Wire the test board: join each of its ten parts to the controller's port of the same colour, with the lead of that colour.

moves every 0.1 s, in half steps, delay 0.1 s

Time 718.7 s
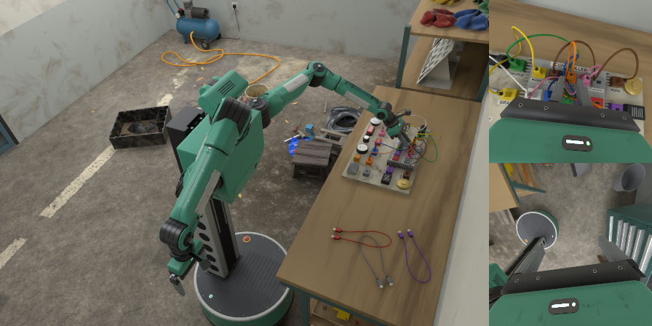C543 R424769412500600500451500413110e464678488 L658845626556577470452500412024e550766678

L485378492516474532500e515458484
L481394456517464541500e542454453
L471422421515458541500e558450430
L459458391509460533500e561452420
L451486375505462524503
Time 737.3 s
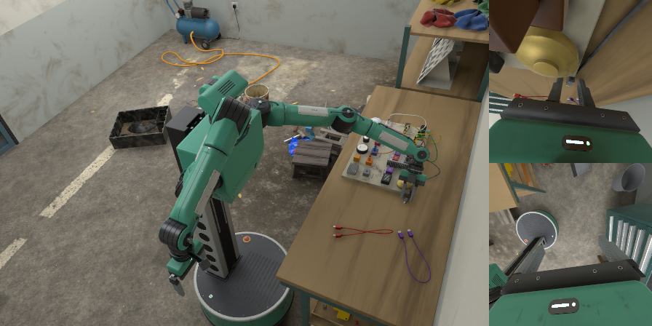C543 R424769412500600500451500413110e464677488 L638870555469580449586501450030e575791616

hold
hold
L496496500
hold
L496500500
L497504499
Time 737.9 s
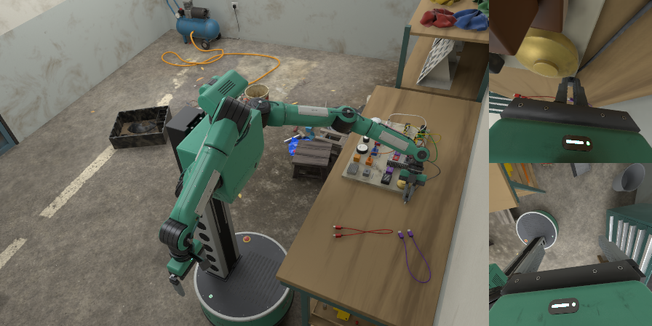C543 R424769412500600500451500413110e464677488 L638870555469580449586501449012e575791616

L496506500
L496508500
hold
hold
L496500500502500499494
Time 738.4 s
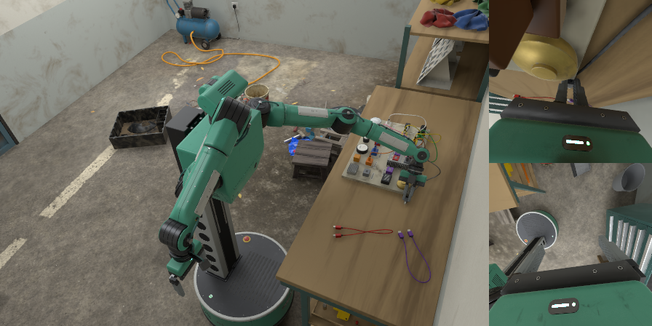C543 R424769412500600500451500413110e464677488 L638871555469580449586501450012e574792615

L496500500502500499494
L496500500500500500494
hold
hold
hold
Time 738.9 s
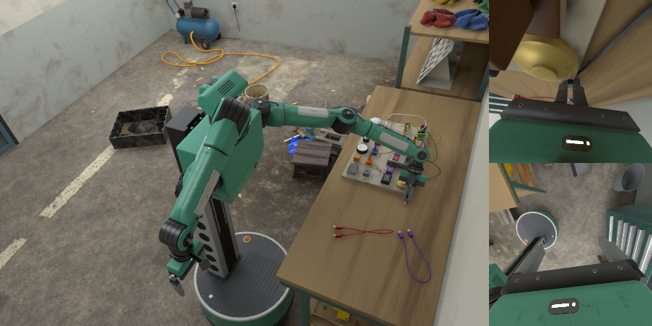C543 R424769412500600500451500413110e464677488 L638871555469580449586501450011e574792615

L496478500505500497500
L496452500509500496500e508454527
L496416500512498492500
L496392500515500490500
L496370500519500489500
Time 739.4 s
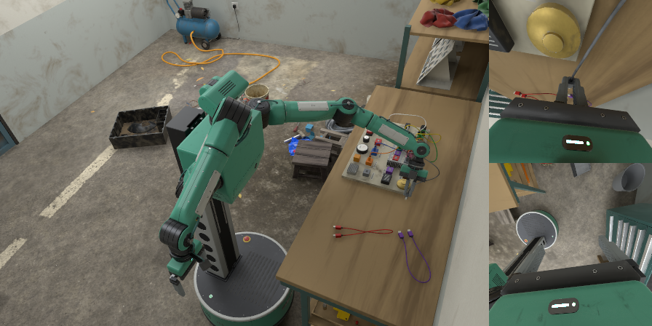C543 R424769412500600500451500413110e464678488 L638859555473585454587501450011e576783622

Re505502497 L493364503523500487500e502404523
L478368519532500483500e493392537
L457382540539500479500e487396546
L433416568546500476500e472410567
L413448588550500474500e466426572
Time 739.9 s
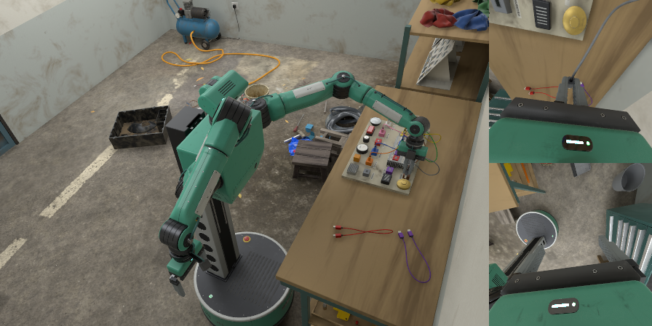C543 R424769412500600500451500413110e464677488 L633827561488597480587500450011e574756634

L405472598551498473500e464446568
L403484604553498472500
L406498600557500471500e473488551
L412514593559500470500e489514528
L434552571562498468500e515534486
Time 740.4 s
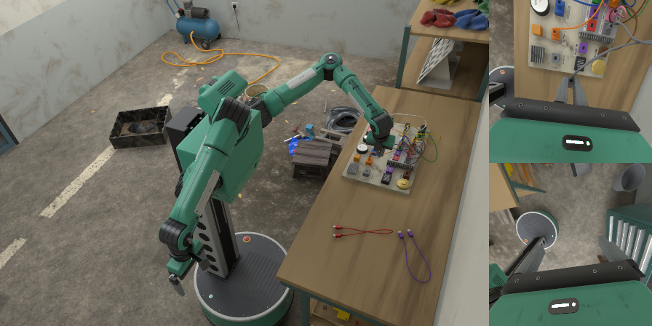C543 R424769412500600500451500413110e464678488 L609822586515595526587500451011e565744653

L459586548562498468500e541536432
L480604523558500472500e553542397
L493600508546500476500e547566402
L496582502535500481500e535572415
L496560502524500486500
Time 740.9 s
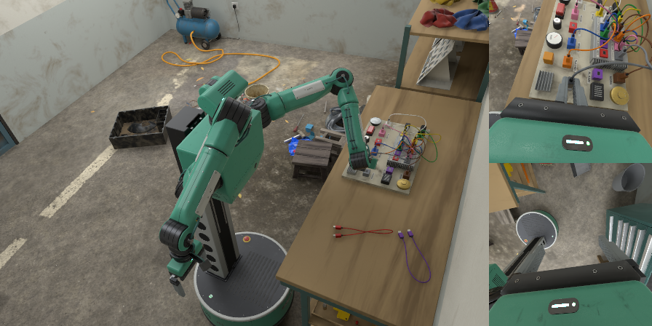C543 R425769412500600500451500413110e465677488 L602844595536565567588501452011e573755638

L496530502512500492500
hold
L498498501500500500500
hold
hold
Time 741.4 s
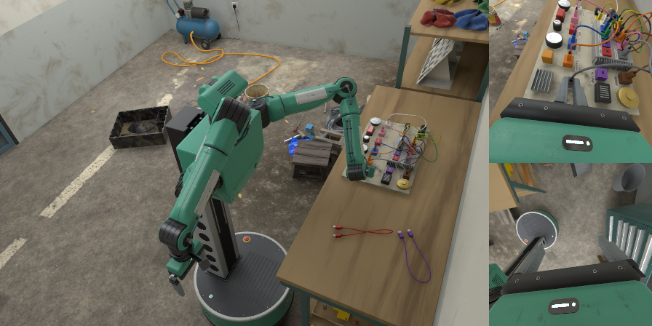C543 R424769412500600500451500413110e464677488 L601850596539557572588501452011e576762630

hold
hold
L498498501
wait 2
L499516503
L503530505
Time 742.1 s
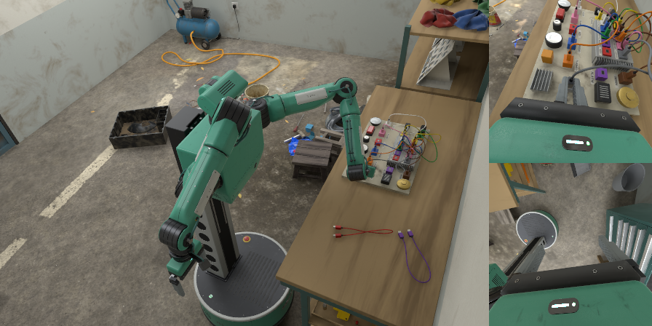C543 R424769412500600500451500413110e464677488 L602851596539557572588501452011e576762630

L506526513
L509510518e498512514
L506500517e493512523
L504496513e495512518
L501498506e498512505
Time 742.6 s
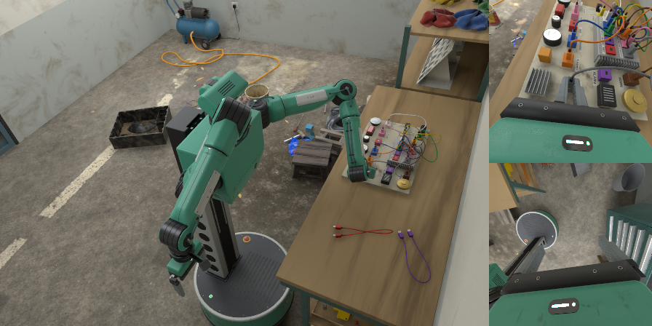C543 R424769412500600500451500413110e464678488 L604855599539558572588501452011e575766633

L498502501
L497508499
L497512499
L498512501
hold
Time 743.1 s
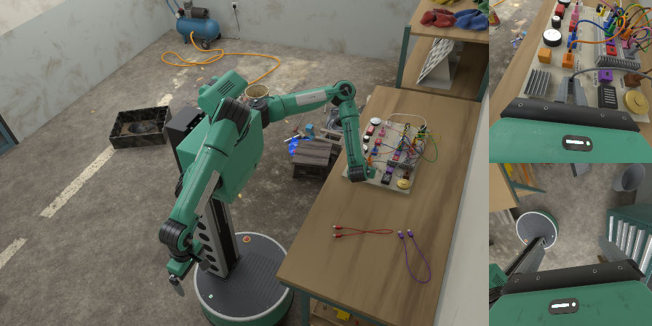C543 R424769412500600500451500413110e464678488 L604856599539557572588501452011e575768633

L499506503
hold
L499506503
L499510503
L499518503
L499524503
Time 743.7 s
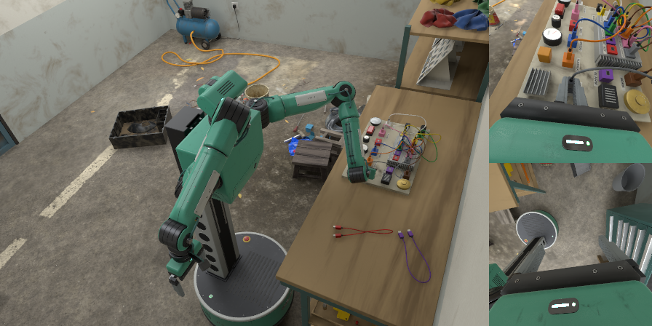C543 R424769412500600500451500413110e464678488 L604857599539557572588501452011e575768633

L499530503
hold
hold
hold
L500512504
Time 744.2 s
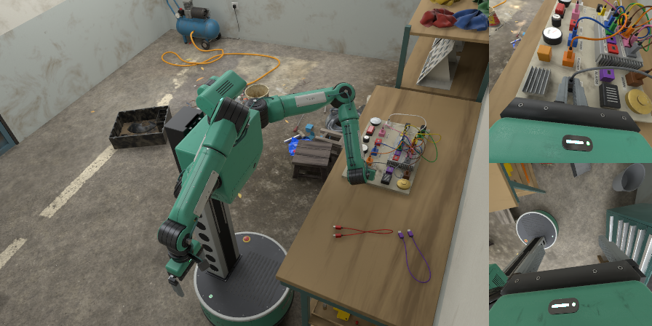C543 R424769412500600500451500413110e465678488 L604858599540555573588500452011e575770632

L500500504497502504513
L499498503
hold
L496494500497500499500
hold
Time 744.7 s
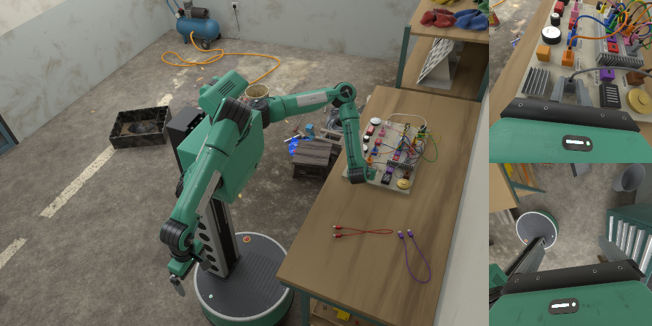C543 R425769412500600500451500413110e464678488 L604859599540557572587501451024e575769633

hold
L498496496
L492490488
L485478478e505490482
L482450471e505472487
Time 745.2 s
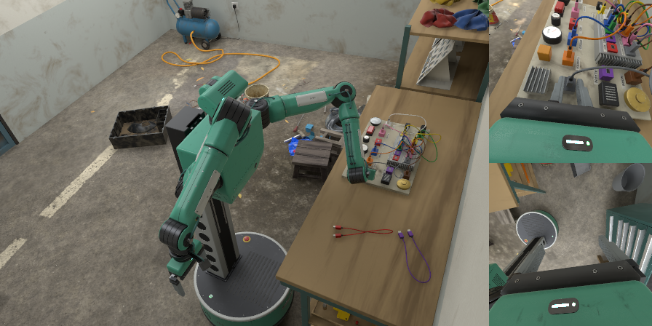C543 R424769412500600500451500413110e464678488 L603857598540557572587501451024e575769633

L480424467496500502500e500462500
L484396476485506510500e488444539
L489378485471514518500e471432583
L486380485459522526500e457438605
L476396474454530533503e453458596
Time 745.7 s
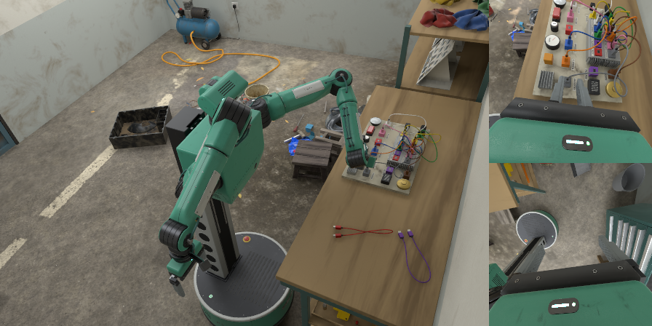C543 R424769412500600500451500413110e464677488 L599833591538571559584501445024e572757640

L460436444459536535500e469480561
L443474414464542535500e490492516
L435502396470544534500
L430512390473546535500
L427518389477546535500
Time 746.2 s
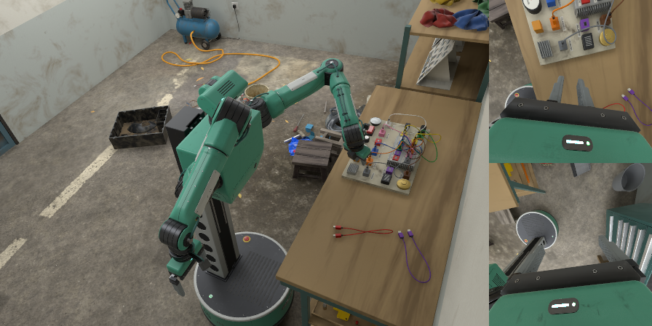C543 R424769412500600500451500413110e465678488 L587822572525595519558501419027e566751653

L425518389481546538500e529510440
L428518390484546541500e532514427
L428518390487546542503e532518418
L430522390490544545500e532528405
L431530393494544547500e530540395
